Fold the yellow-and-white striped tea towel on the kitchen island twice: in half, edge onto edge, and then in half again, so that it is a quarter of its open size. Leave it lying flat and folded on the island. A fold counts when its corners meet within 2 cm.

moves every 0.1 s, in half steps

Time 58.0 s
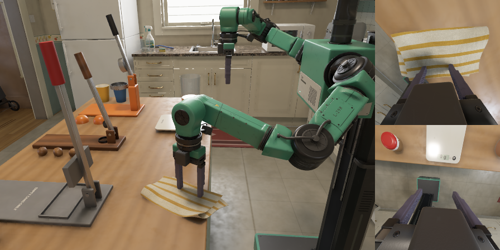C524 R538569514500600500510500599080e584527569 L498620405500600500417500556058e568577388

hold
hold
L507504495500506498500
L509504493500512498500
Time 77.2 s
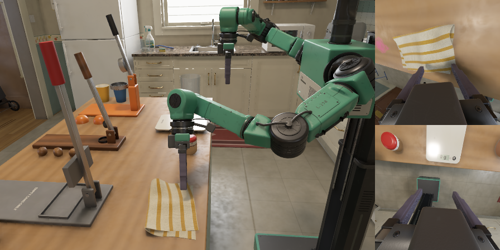C524 R538569514500600500510500599080e584527569 L493615406500591460500540591072e560574399

hold
hold
L504500499
L508500497
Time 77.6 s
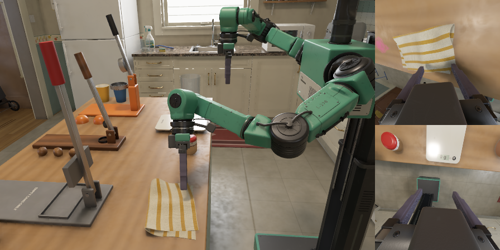C524 R537569514500600500510500599080e584527569 L494615405500591460500540591072e560574399

L512500496
L515500494
L519500493e507498483
L519500493e507494481
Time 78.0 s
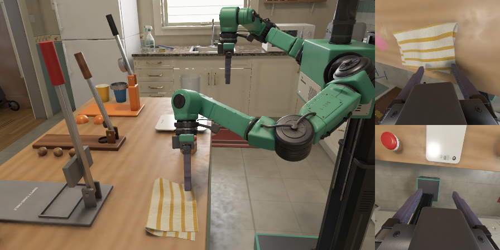C524 R538569514500600500510500599080e584527569 L497615404500591460500540591072e562574396

L517500493e507494483
L512500496
hold
hold
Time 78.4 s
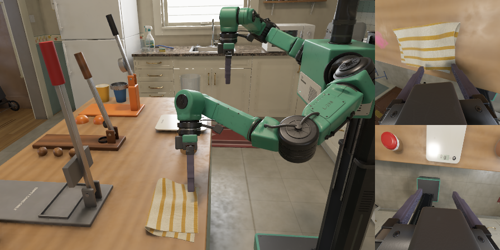C524 R538569514500600500510500599080e584527569 L498615404500591460500540591072e563573393

L501486494e497486494
L501474484502500500492e497472482
L500478464512498500500e509466464
L502490445523494503485e519472454
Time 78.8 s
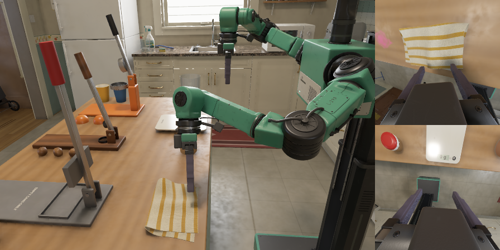C524 R537569514500600500510500599080e584527569 L498612398500594465499535594058e564569388

L502498435527494502500e525478456
L501502431527494502494
L499504429527494502500
L497508432527494502496
